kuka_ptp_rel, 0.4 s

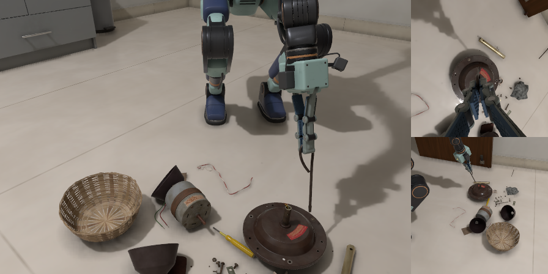R joints 10 74 10 99 9 -12 58, 564 12 249, 34 8 -94, 91 22 35, 4. Torso joints 6. Camera 1139 -259 636, -85 7 -53, 8 100 0

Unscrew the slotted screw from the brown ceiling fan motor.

PTP_REL {A1 -15.73, A2 3.35, A3 -14.29, A4 -18.81, A5 7.79, A6 29.68, A7 7.15}
GRIP(0.0)
